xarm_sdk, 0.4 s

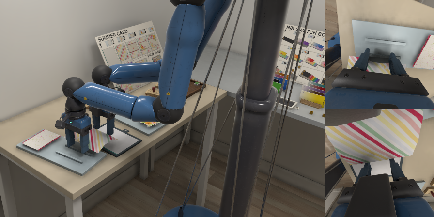R 405 120 52, 0 0 -100, 99 -16 0, 56. L 429 256 52, 0 0 -100, 99 -17 0, 56. Base. Camera -244 1160 810, 32 -82 -48, -92 -39 5
right.set_servo_cartesian([405.2, 120.4, 52.2, 179.8, -0.2, 80.5])
right.set_gripper_position(507)
left.set_servo_cartesian([428.8, 255.6, 52.0, 180.0, -0.3, 80.4])
left.set_gripper_position(506)
base.move(0.0, 0.0, 0.0)

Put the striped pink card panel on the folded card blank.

right.set_servo_cartesian([375.5, 55.5, 42.1, 179.9, 0.2, 76.9])
left.set_servo_cartesian([407.6, 189.2, 43.0, 180.1, -0.1, 76.6])
base.move(0.2, 0.1, 0.0)
